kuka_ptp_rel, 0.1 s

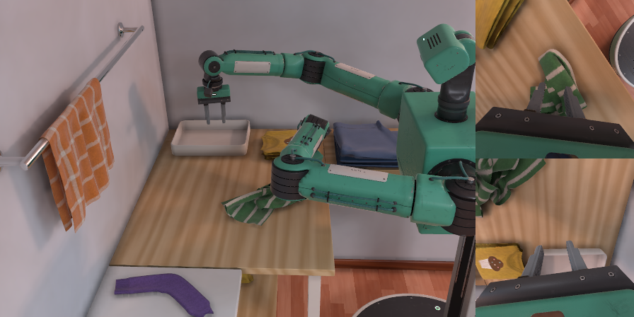R joints 99 40 -86 64 92 -101 -75, 729 -365 1003, 0 0 -100, 99 16 0, 43. L joints 92 -11 -97 94 74 -71 -31, 438 -261 855, 22 -26 -94, -61 72 -34, 35. Torso joints 531. Base. Camera 458 1233 1807, 11 -85 -51, -99 -9 -6

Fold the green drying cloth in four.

L: PTP_REL {A1 0.64, A2 -0.03, A3 1.19, A4 -0.34, A5 1.81, A6 -1.80, A7 1.52}
